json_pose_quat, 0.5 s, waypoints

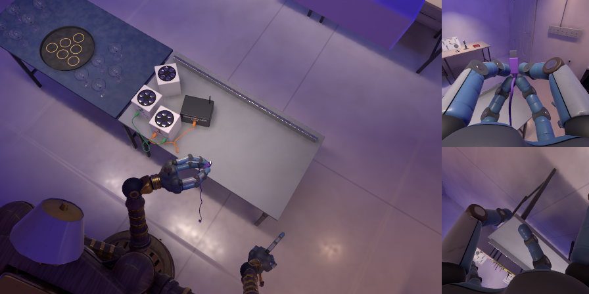R 406 -757 938, 48 -31 -82, 36 92 -14, 24, tips 0 -22 178, 146 0 158, 0 22 179, -146 0 158. L 535 -334 1569, 64 -77 -4, -53 -48 70, 13, tips 0 20 177, 20 -4 177, -2 -13 174, -12 0 173. Base. Camera 158 -482 2877, 35 9 -93, 37 -93 5
{"right": {"position": [0.406, -0.757, 0.938], "rotation": [0.273, 0.156, 0.941, -0.122], "gripper": 0.024, "thumb": [0.000, -0.022, 0.178], "index": [0.146, 0.000, 0.158], "middle": [0.000, 0.022, 0.179], "ring": [-0.146, 0.000, 0.158]}, "left": {"position": [0.535, -0.334, 1.569], "rotation": [0.511, 0.719, -0.034, 0.470], "gripper": 0.013, "thumb": [0.000, 0.020, 0.177], "index": [0.020, -0.004, 0.177], "middle": [-0.002, -0.013, 0.174], "ring": [-0.012, 0.000, 0.173]}, "base": [0.000, 0.000, 0.000]}

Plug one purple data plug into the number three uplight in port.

{"right": {"position": [0.405, -0.757, 0.936], "thumb": [0.000, -0.021, 0.178], "index": [0.145, 0.000, 0.158], "middle": [-0.001, 0.022, 0.179]}, "left": {"position": [0.535, -0.334, 1.570], "rotation": [0.511, 0.719, -0.033, 0.469], "gripper": 0.001, "thumb": [0.000, 0.014, 0.173], "index": [0.009, 0.000, 0.171], "middle": [0.000, -0.009, 0.171], "ring": [-0.010, 0.000, 0.172]}}
